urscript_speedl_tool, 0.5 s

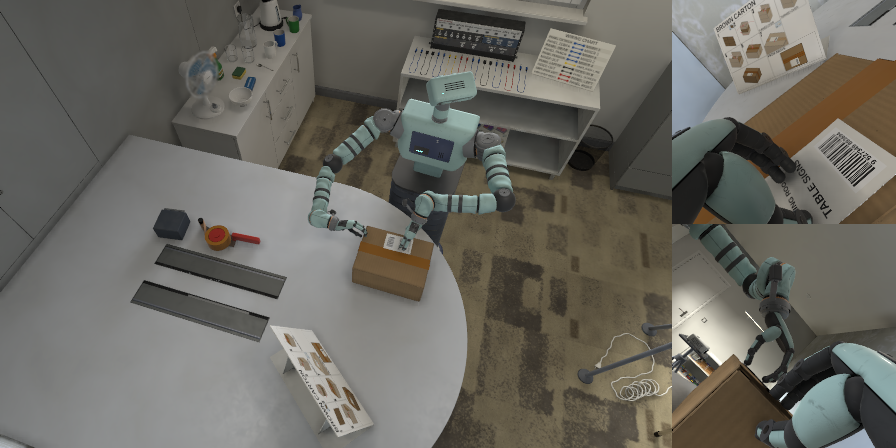R 86 1589 1053, 71 65 -27, 61 -76 -22, 21, tips 13 25 105, 18 57 106, 3 59 106. L 255 1569 996, -23 97 1, 33 7 94, 32, tips 8 -17 104, 18 -62 106, 4 -62 105. Base. Camera 2758, -1 82 57, 100 2 0

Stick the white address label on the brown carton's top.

speedl(in_tool([0.000, 0.000, 0.000, 0.00, 0.00, 0.00]), a=5) # right
rq_move(241) # right
set_thumb([0.000, 0.000, 0.000]) # right
set_index([-0.001, -0.005, -0.002]) # right
set_middle([0.000, -0.012, -0.004]) # right
speedl(in_tool([0.078, 0.004, 0.018, 0.00, -0.01, 0.00]), a=5) # left
rq_move(151) # left
set_thumb([0.005, 0.000, 0.001]) # left
set_index([0.000, 0.000, 0.000]) # left
set_middle([0.000, 0.000, 0.000]) # left
set_base([0.000, 0.000, 0.000])
